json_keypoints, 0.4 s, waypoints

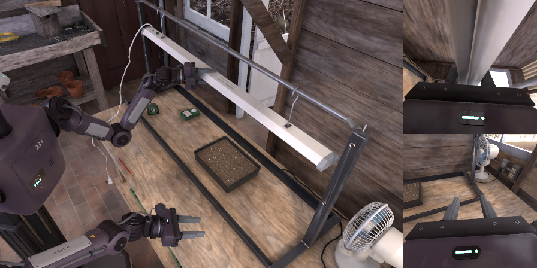R 677 -54 255, 88 34 -33, 40 -91 13, 45. L 633 537 455, 98 20 0, 0 0 100, 39. Camera 776 -522 1085, -14 73 -67, 98 17 -1
{"right": {"points": [571.0, -94.8, 294.5, 664.1, -25.0, 251.1, 689.8, -83.8, 259.8]}, "left": {"points": [515.3, 512.3, 455.0, 632.9, 536.7, 484.2, 632.7, 536.9, 425.3]}}

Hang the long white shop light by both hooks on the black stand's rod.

{"right": {"points": [570.0, -95.6, 295.0, 663.3, -25.7, 251.7, 688.9, -84.5, 260.4]}, "left": {"points": [514.5, 511.3, 452.4, 632.1, 535.2, 476.7, 631.9, 535.7, 427.7]}}
